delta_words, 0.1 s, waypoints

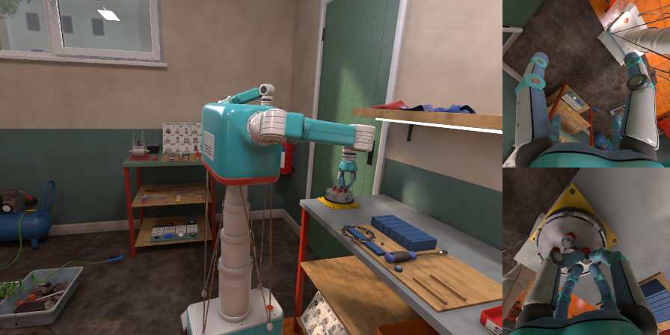R 467 384 1231, 0 100 0, 25 0 -97, 16, tips 0 -15 123, 15 0 123, 0 15 123, -15 0 123. L 89 152 1601, 0 100 0, 36 0 -93, 126, tips 0 73 123, 73 0 123, 0 -73 123, -73 0 123. Base. Camera 482, 1 24 97, 100 -3 0

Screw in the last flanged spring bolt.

R right 1 ccw 4 open 1t500500500i500500500m500500500r500500500 L right 0 tipaway 0 B500500500
